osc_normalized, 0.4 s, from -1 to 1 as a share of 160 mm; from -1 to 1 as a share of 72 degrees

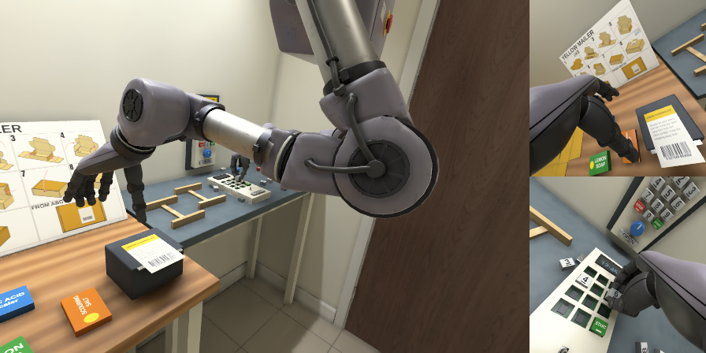R 378 -356 53, -1 0 -100, 98 -20 -1, 14, tips 15 32 124, 22 61 125, 5 61 125, -12 42 57, -28 39 53. L 260 300 188, 0 0 -100, -100 0 0, 96, tips 15 12 123, 26 -105 124, 5 -106 125, -16 -106 122, -40 -102 103. Base. Camera -161 618 443, 38 -87 -32, -89 -43 13

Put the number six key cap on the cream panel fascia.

[0.004, 0.004, -0.059, -0.007, 0.007, 0.007, 0.71, -0.006, -0.056, 0.012, 0.000, 0.029, 0.008, 0.000, 0.028, 0.008, 0.000, 0.000, 0.000, 0.000, 0.000, 0.000, 0.000, 0.000, 0.000, 0.000, 0.000, 0.000, -1.00, 0.000, 0.000, 0.000, 0.000, 0.000, 0.000, 0.000, 0.000, 0.000, 0.000, 0.000, 0.000, 0.000, 0.000, 0.000, 0.000, 0.000, 0.000]
